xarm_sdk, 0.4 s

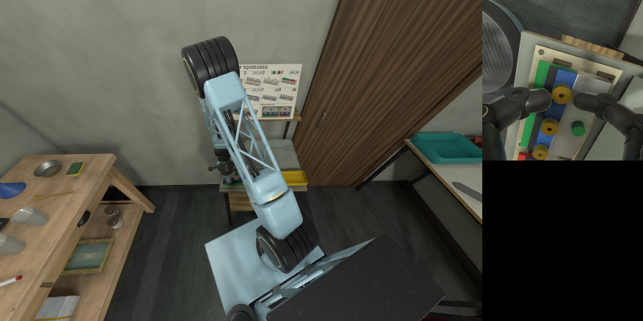R 561 8 48, 0 0 -100, 98 -18 0, 23, tips 0 -25 158, 30 123 158, 0 22 160, -30 124 157. Camera 9 171 936, 57 -27 -78, -43 -90 0
arm.set_servo_cartesian([561.0, 8.0, 48.4, -179.9, 0.1, 79.6])
arm.set_gripper_position(130)
arm.move_thumb(0.0, -24.6, 158.0)
arm.move_index(30.3, 123.4, 158.3)
arm.move_middle(0.0, 22.0, 159.8)
arm.move_ring(-30.3, 124.3, 157.2)

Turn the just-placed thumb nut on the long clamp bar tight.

arm.set_servo_cartesian([561.2, 8.7, 49.0, -179.9, -0.3, 123.6])
arm.move_thumb(0.0, -24.9, 158.2)
arm.move_index(30.3, 125.5, 156.5)
arm.move_middle(0.0, 22.2, 159.8)
arm.move_ring(-30.3, 124.9, 156.7)
